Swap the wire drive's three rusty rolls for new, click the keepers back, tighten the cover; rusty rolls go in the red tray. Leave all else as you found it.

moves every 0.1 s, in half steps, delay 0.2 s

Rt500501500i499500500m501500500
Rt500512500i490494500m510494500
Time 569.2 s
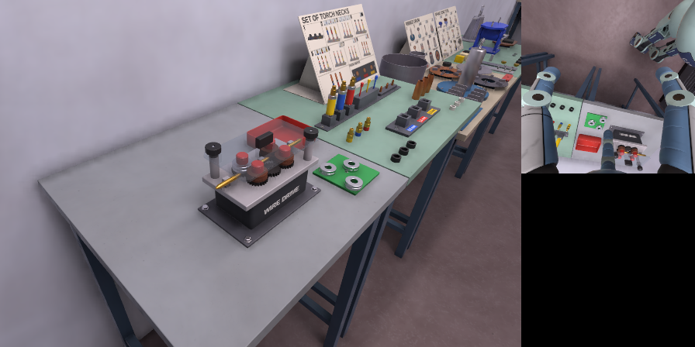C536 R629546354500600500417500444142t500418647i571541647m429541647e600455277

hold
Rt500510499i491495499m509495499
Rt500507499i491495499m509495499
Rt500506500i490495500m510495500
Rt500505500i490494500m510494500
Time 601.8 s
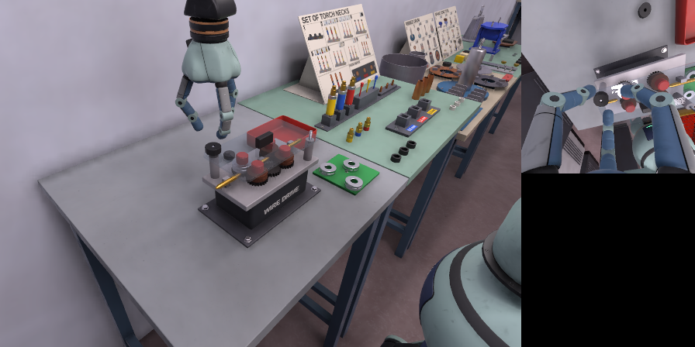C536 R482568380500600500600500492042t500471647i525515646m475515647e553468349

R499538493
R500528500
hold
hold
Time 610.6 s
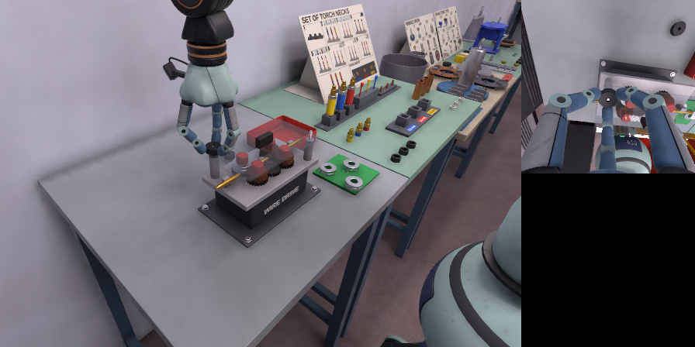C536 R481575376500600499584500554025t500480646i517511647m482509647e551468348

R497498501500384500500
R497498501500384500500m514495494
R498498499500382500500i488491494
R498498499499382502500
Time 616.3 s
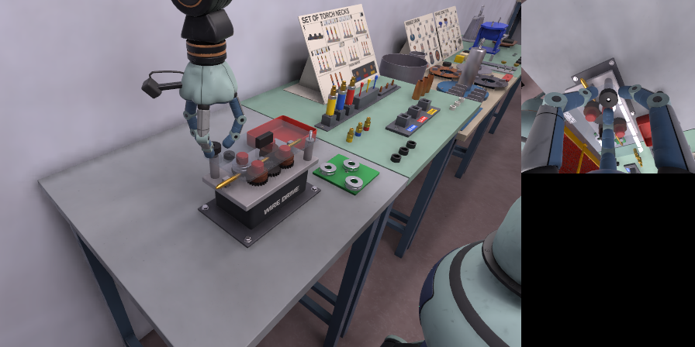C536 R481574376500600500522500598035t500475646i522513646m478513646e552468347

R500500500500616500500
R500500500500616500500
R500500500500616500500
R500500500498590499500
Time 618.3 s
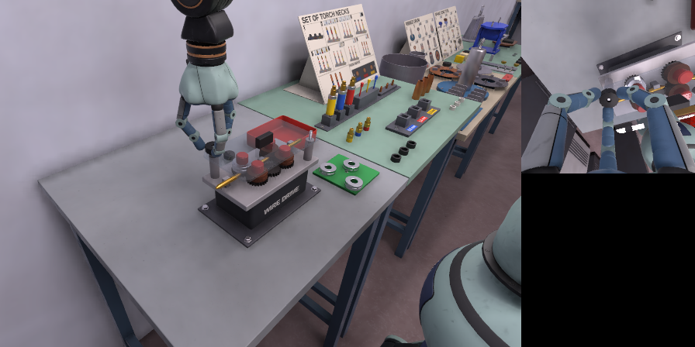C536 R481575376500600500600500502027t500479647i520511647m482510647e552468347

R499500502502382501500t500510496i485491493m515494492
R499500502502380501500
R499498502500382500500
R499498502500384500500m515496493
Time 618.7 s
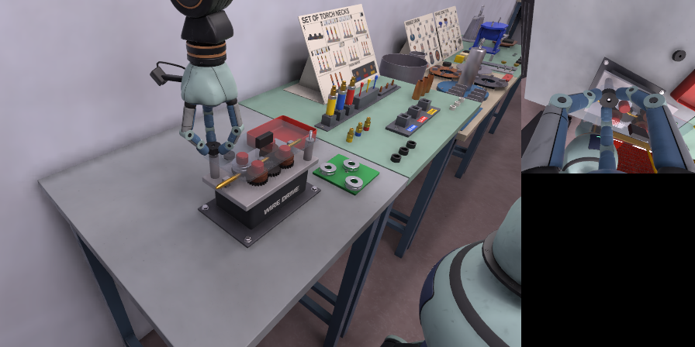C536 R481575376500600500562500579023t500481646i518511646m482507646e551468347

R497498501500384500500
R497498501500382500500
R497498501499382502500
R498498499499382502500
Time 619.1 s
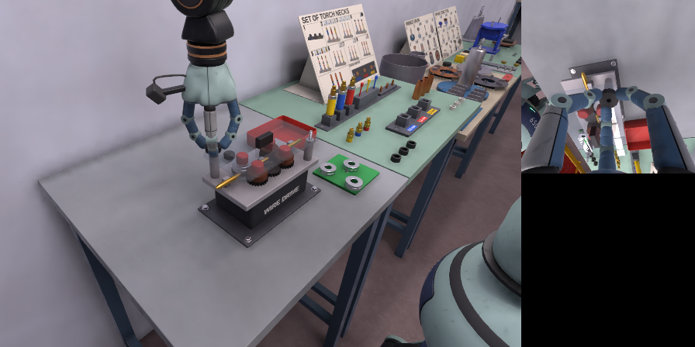C536 R481575376500600500477500597023t500481646i518511646m482507646e551468348

R498498499502382501500
R496498498502384501500
R496498498500384500500
R498498499500384500500
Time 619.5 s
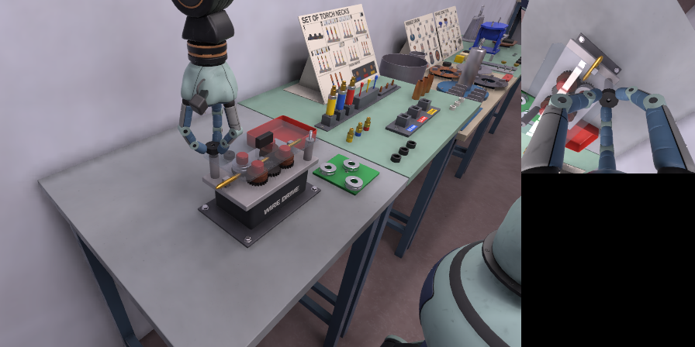C536 R481575376500600500410500543023t500481646i518511646m482507646e552468348

R499498497499382502500
R499498497499380502500
R499498497502384501500
R499498497502384501500m515497493
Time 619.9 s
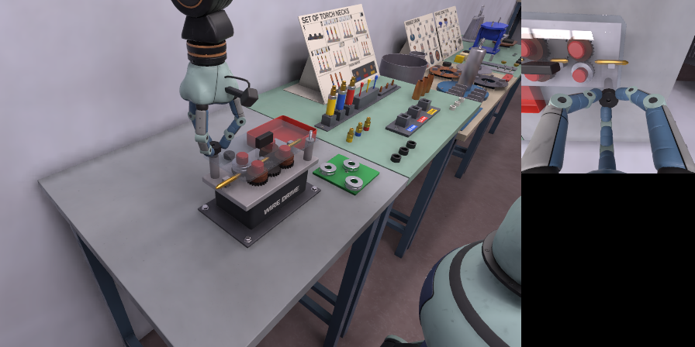C536 R481575376500600499410500456023t500481646i518510646m482507646e552468348

R499498497500382500500
R499498497500380500500
R501498498500382500500
R501498498502382501500
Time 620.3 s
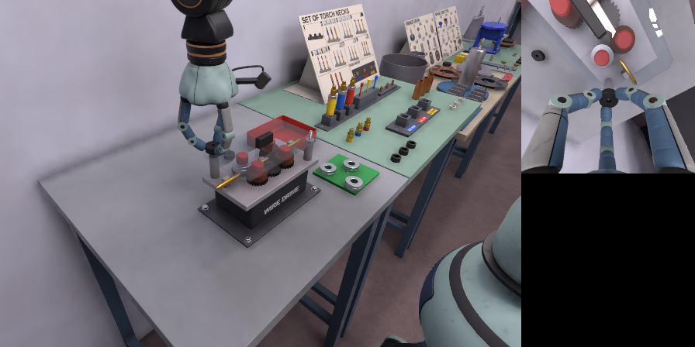C536 R481575376500600500477500403023t500481646i518510646m482507646e551469348

R501498498501382503500
R501498498500390500500
R503498499500434500500
R503498499500476500500
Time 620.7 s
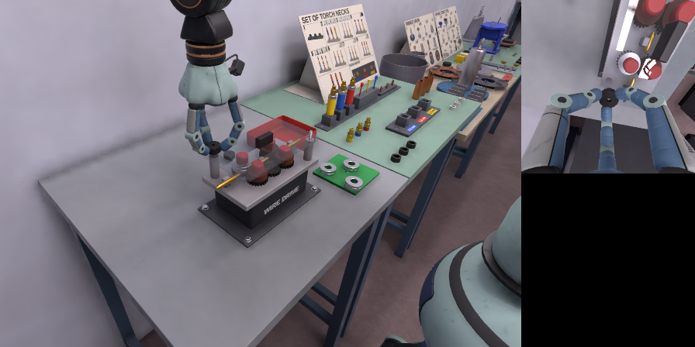C536 R481574376500600500563500422023t500481646i518510646m482507646e552468347

hold
hold
R500498500500506500500t500507497i490494495m511498496
R502498501500518500500t500502499i497498499m504499499
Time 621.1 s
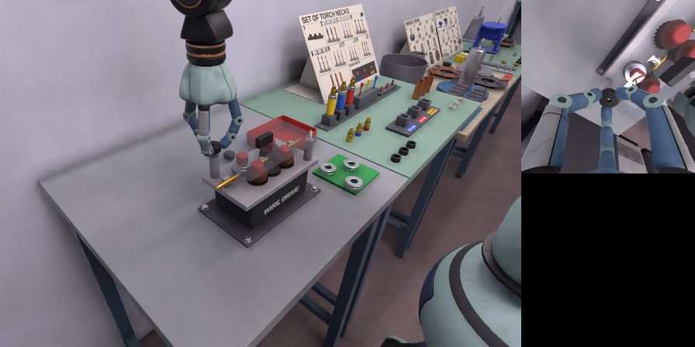C536 R481574376500600500583500444023t500481646i518510646m482507646e552468347

R502498501500552500500t500499500i501501500m499500500
R502498501498586499500t500497500i502502500m497501500
R502500501498602499500t500496500i503503500m496502500
R500500500500604500500
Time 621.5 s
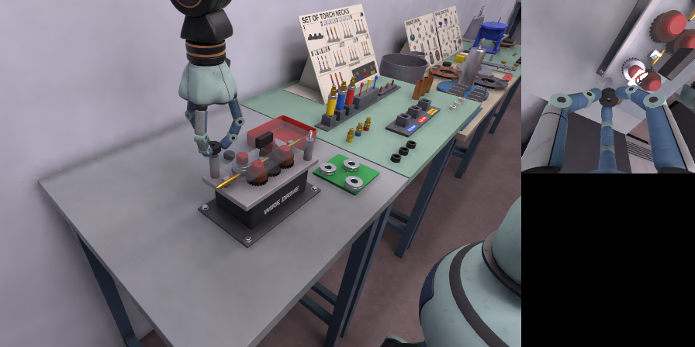C536 R481574376500600500571500430025t500480646i520510647m482508647e552468347

R501500498500606500500i501501500
R501500498500606500500t500499500m499502500
R500500500500604500500t500498500m499502500
R497500501498604499500m500502500
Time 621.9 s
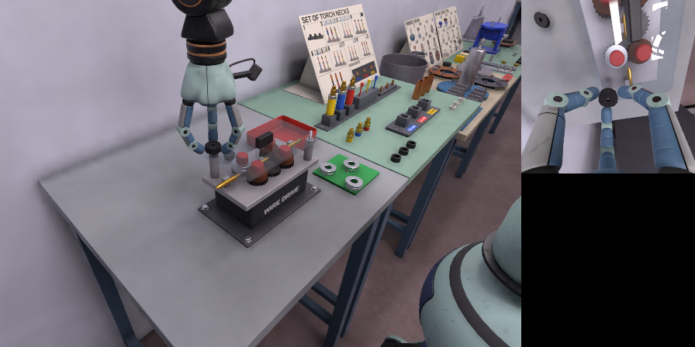C536 R481574376500600500500500400033t500476646i522513647m478510647e552468347

R500500500498604499500i501500500m500502500
R500500500500604500500
R500500500500604500500
R500500500498604499500
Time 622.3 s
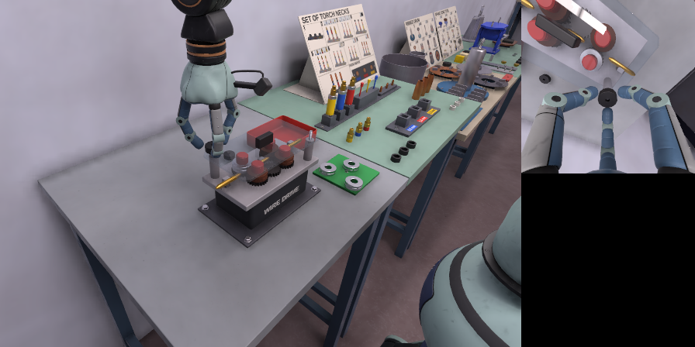C536 R481574376500600500429500430035t500474646i522513647m478512647e552468347

R500500500498604499500
R500500500500606500500
R500500500500604500500
R500500500500596500500
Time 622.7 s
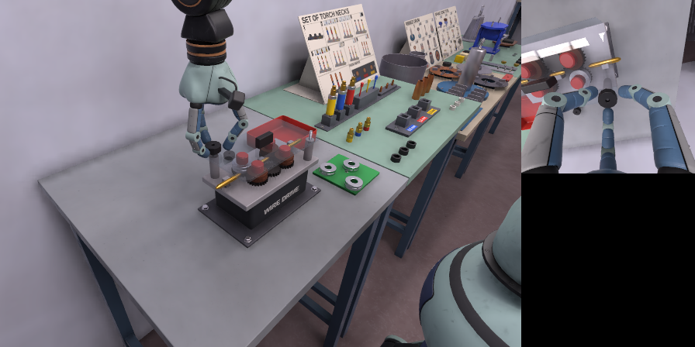C536 R481574376500600499400500502036t500474646i523513647m478513647e552468347

R500500500500560500500
R500500500500520500500
hold
hold
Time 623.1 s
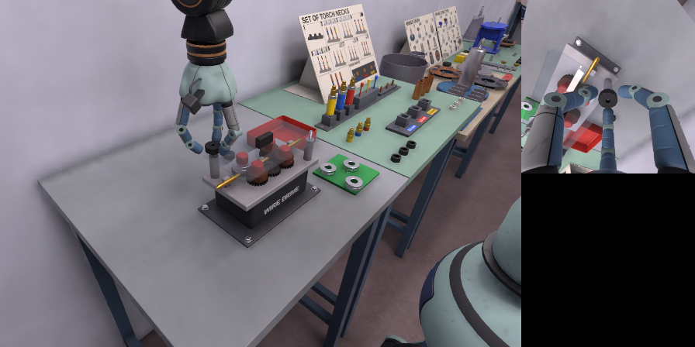C536 R481574376500600500422500562036t500474646i523513647m478513647e552468347

Rt500504501i495498500m505497500
R500502500500498500500
R500502500500494500500t500504500
R500500500500484500500t500506500i495498500m501500500
R500500500500450500500i496497500
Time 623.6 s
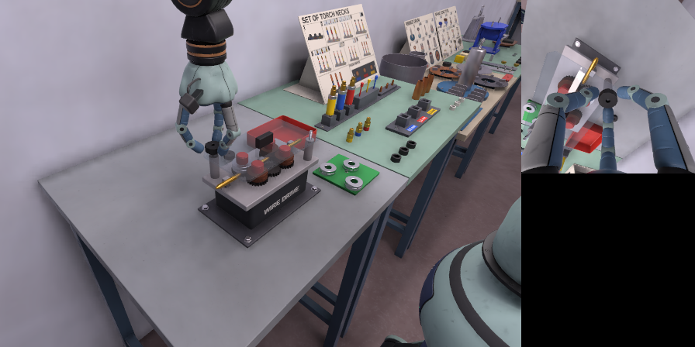C536 R481574376500600500423500563030t500477647i520511647m481511647e552468347

R500500500500416500500t500501499i499499499m503498499
R499500502500400500500t500504497i494495496m509495496
R499500502500398500500t500509496i489492494m514492494
R500500500500396500500t500511495i487491493m515492493
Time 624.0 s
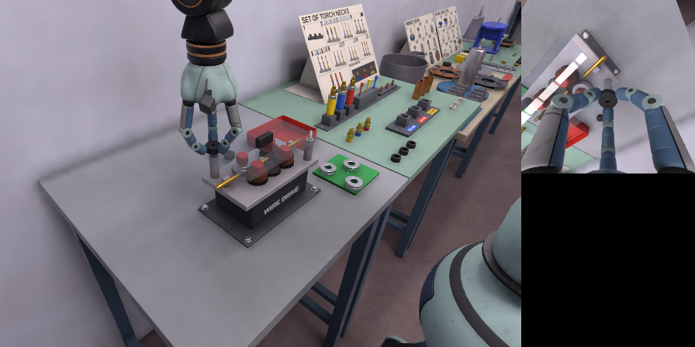C536 R481574376500600500405500531026t500480647i517511647m481511647e552468347

R500500500500394500500t500511495m513493493
R500498500502394501500
R500498500502396501500
R500500500500396500500
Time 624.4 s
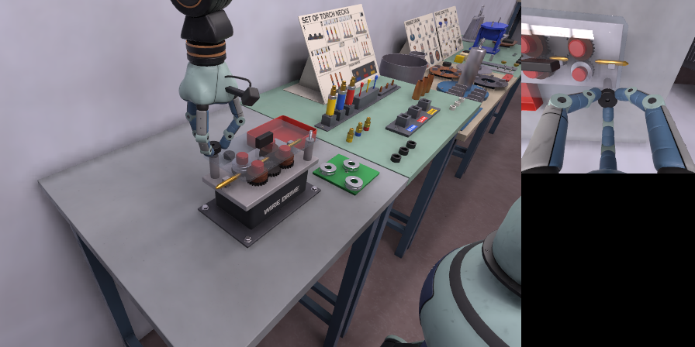C536 R481575376500600499411500454023t500480646i517510646m483510646e551469348

R500500500500394500500
R500498500500394500500
R500498500500396500500
R500498500501398503500
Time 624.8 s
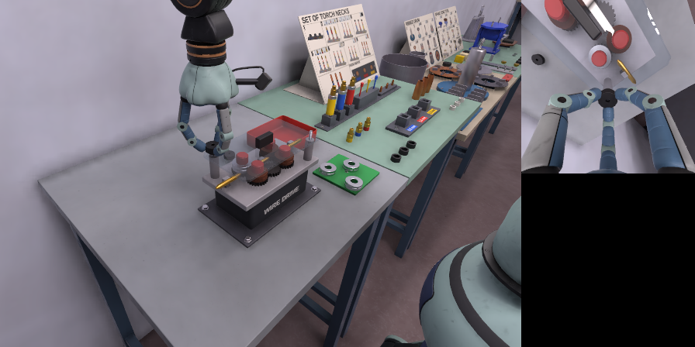C536 R481575376500600500471500404023t500480646i517510646m483510646e551468348

R500496500501396503500
R498494499500396500500
R498492499500402500500i488490493m512492493
R500496500500440500500
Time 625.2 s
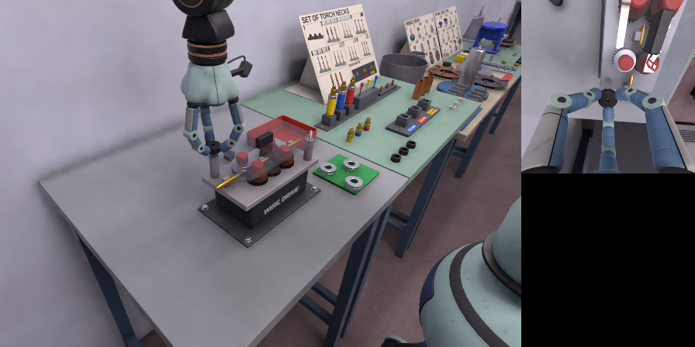C536 R481574376500600500548500412023t500480646i517510646m483510646e552468347

R500500500500478500500
Rt500511495i487492493m510491494
hold
R500498500
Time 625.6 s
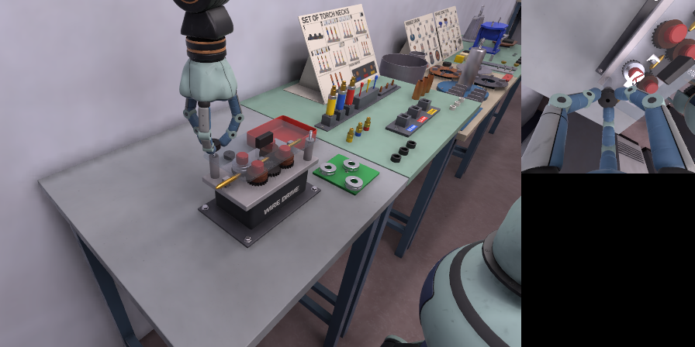C536 R481573376500600499583500444023t500480646i517509646m484510646e552468347

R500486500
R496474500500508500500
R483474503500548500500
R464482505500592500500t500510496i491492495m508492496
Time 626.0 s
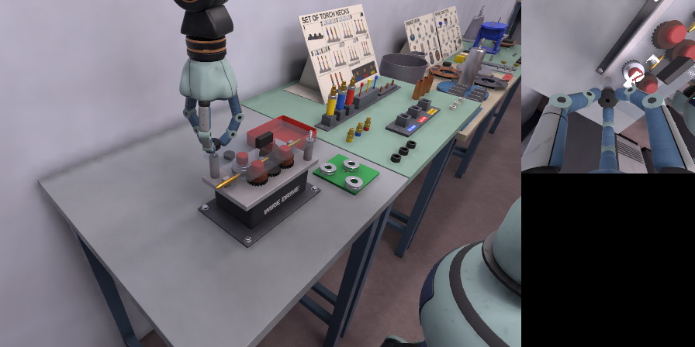C536 R481572376500600499583499444023t500480646i517510646m484510646e552468347

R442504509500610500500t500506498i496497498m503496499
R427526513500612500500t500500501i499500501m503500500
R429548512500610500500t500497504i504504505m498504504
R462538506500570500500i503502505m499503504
